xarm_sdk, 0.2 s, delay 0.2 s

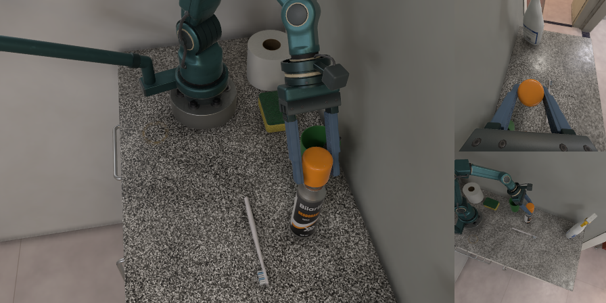R 369 51 183, 57 -9 -82, -14 -99 0, 46. Camera 687 -225 735, -58 24 -78, 39 92 -1
arm.set_servo_cartesian([368.9, 51.2, 182.7, 179.7, -35.2, -8.0])
arm.set_gripper_position(494)

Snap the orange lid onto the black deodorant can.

arm.set_servo_cartesian([368.2, 54.1, 179.3, 180.0, -35.0, -7.8])
arm.set_gripper_position(391)
